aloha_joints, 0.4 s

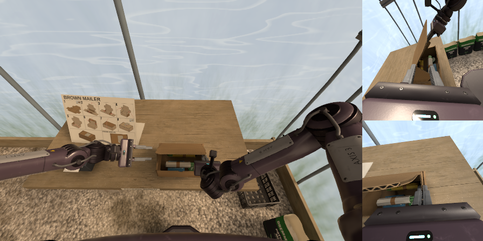R joints 81 27 -141 112 0 -74 136, 457 -109 961, 79 -1 -62, -3 -100 -2, 2. L joints 75 66 -123 100 4 33 24, 447 143 1025, 20 -89 -41, -90 1 -45, 36. Torso joints 909. Base. Head 0 49. Camera 133 2 1616, 65 0 -76, 0 -100 0
[1.311, 1.148, -2.147, 1.748, 0.069, 0.582, 0.413, 0.33, 1.415, 0.478, -2.460, 1.960, -0.008, -1.289, 2.374, 0.02, 0.909, 0.000, 0.000, 0.000, 0.000, 0.861]

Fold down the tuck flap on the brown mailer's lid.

[0.956, 0.936, -1.894, 1.301, 0.456, 1.201, 0.444, 0.33, 1.417, 0.474, -2.465, 1.958, -0.003, -1.289, 2.378, 0.00, 0.908, 0.000, 0.000, 0.001, 0.000, 0.861]
